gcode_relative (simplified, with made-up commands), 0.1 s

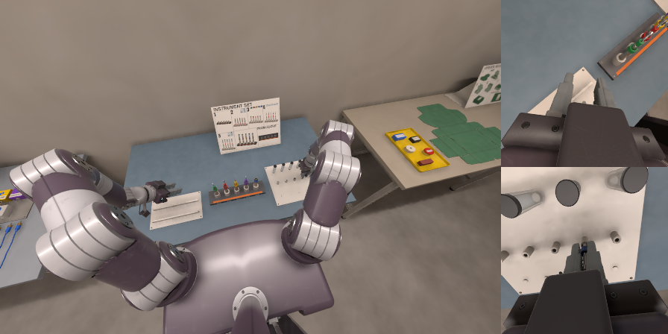R 418 -433 46, 0 0 -100, 0 -100 0, 11. L 421 247 179, 43 -52 -74, -76 -65 1, 34. Base. Camera 11 -17 890, 53 -12 -84, -23 -97 0

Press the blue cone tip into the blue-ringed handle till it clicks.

T1 G91 G1 X-0.2 Y5.5 Z16.2 A0.0 B0.0 C0.0 S0.0
